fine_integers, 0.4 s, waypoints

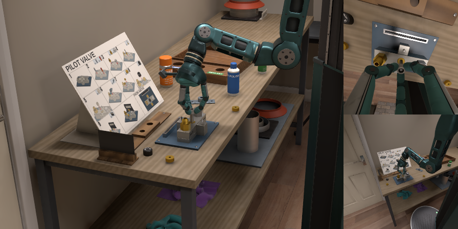R 390 -121 942, 0 0 -100, -88 -47 0, 13, tips 0 -15 151, 13 8 152, -12 7 152. Base. Camera 1010 1365 1636, -32 -86 -40, -93 36 -3
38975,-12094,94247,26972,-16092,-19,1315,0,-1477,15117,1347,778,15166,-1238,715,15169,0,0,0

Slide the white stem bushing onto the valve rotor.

38925,-12120,93557,26976,-16090,1,0,0,-444,14621,-153,-222,14266,201,-121,14284,-1,0,-1
